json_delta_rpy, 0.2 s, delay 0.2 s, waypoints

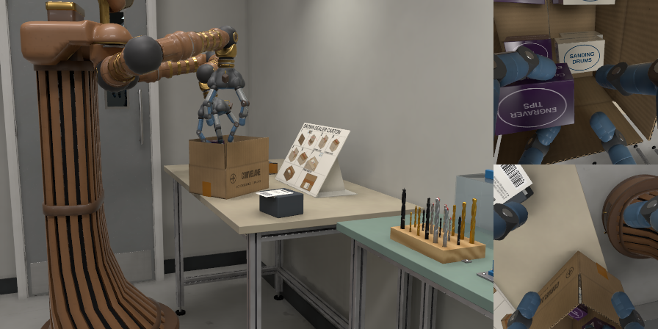R 479 -363 329, 0 0 -100, -61 80 0, 132, tips 0 -76 179, 75 0 179, 0 76 179, -75 0 179. L 483 -63 218, 17 -19 -97, 98 -2 18, 65, tips 0 40 176, 45 5 177, -5 -44 177, -36 0 174. Base. Camera 284 -2208 467, 14 98 -16, 99 -14 0

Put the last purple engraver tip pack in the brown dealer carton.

{"right": {"position": {"x": 0.0, "y": 0.6, "z": -0.2}, "thumb": {"thumb_x": 0.0, "thumb_y": 0.3, "thumb_z": 0.0}, "index": {"index_x": 0.4, "index_y": 0.0, "index_z": 0.0}, "middle": {"middle_x": 0.0, "middle_y": 0.3, "middle_z": 0.0}, "ring": {"ring_x": -0.6, "ring_y": 0.0, "ring_z": 0.0}}, "left": {"position": {"x": 0.0, "y": 0.0, "z": -90.0}, "rotation": {"roll": -0.2, "pitch": 0.0, "yaw": 0.5}, "grip": 0.26, "thumb": {"thumb_x": 0.0, "thumb_y": -0.3, "thumb_z": -0.5}, "index": {"index_x": -8.8, "index_y": -4.8, "index_z": -3.1}, "middle": {"middle_x": 5.5, "middle_y": 9.0, "middle_z": -2.9}, "ring": {"ring_x": 0.3, "ring_y": 0.0, "ring_z": -0.1}}, "base": {"forward": 0.1, "left": 0.3, "turn_left": 0.0}}
